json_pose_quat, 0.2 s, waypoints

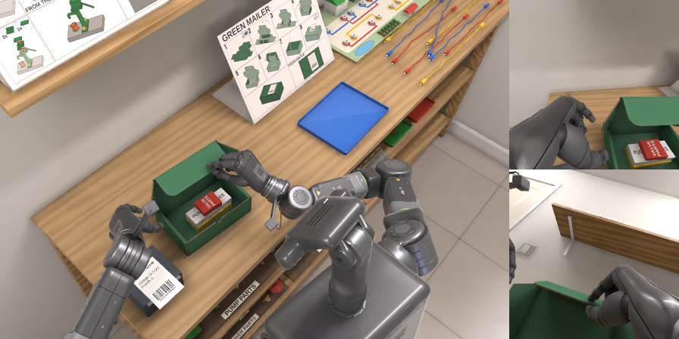R 522 -47 1008, 81 51 -29, 34 0 94, 0, tips 13 37 125, 16 57 127, 6 45 63, -10 43 56, -22 42 51. L 511 154 997, 15 -62 -77, -97 -23 0, 33, tips 15 -14 124, 15 -81 126, 7 -44 74, -10 -40 66, -21 -39 60. Base. Camera -100 368 2018, 44 -39 -81, -64 -76 2
{"right": {"position": [0.522, -0.047, 1.008], "rotation": [0.240, 0.449, 0.665, 0.546], "gripper": 0.000, "thumb": [0.013, 0.037, 0.125], "index": [0.016, 0.057, 0.127], "middle": [0.006, 0.045, 0.063], "ring": [-0.010, 0.043, 0.056], "little": [-0.022, 0.042, 0.051]}, "left": {"position": [0.511, 0.154, 0.997], "rotation": [0.211, 0.737, -0.584, 0.267], "gripper": 0.033, "thumb": [0.015, -0.014, 0.124], "index": [0.015, -0.081, 0.126], "middle": [0.007, -0.044, 0.074], "ring": [-0.010, -0.040, 0.066], "little": [-0.021, -0.039, 0.060]}, "base": [0.000, 0.000, 0.000]}

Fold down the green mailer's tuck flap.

{"right": {"position": [0.521, -0.047, 1.003], "rotation": [0.238, 0.452, 0.668, 0.541], "thumb": [0.014, 0.039, 0.124], "index": [0.017, 0.054, 0.125], "ring": [-0.011, 0.042, 0.056]}, "left": {"index": [0.015, -0.081, 0.125], "middle": [0.007, -0.043, 0.074], "little": [-0.021, -0.039, 0.059]}}
